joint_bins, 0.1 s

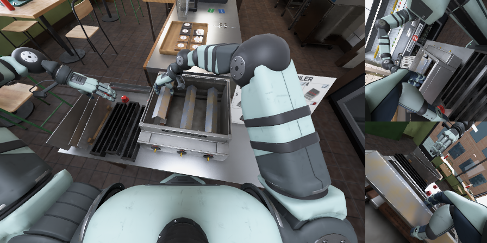R joints 126 -14 13 70 -36 -31 -37, 541 91 935, -1 0 -100, 16 99 0, 51, tips 10 5 105, 19 69 106, 4 69 105, -8 37 47. L joints 144 31 -26 83 -68 -61 -81, 457 337 995, 16 -11 -98, 15 98 -9, 81, tips 13 10 103, 18 -89 104, 3 -89 105, -11 -90 102. Torso joints 672. Base. Head 0 60. Camera 123 3 1388, 49 0 -87, 0 -100 0

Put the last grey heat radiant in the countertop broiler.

127 128 128 128 128 128 128 116 128 128 128 128 128 128 128 128 128 128 128 128 128 128 128 128 128 128 128 255 128 128 128 128 128 128 128 128 128 128 128 128 128 128 128 128 128 128
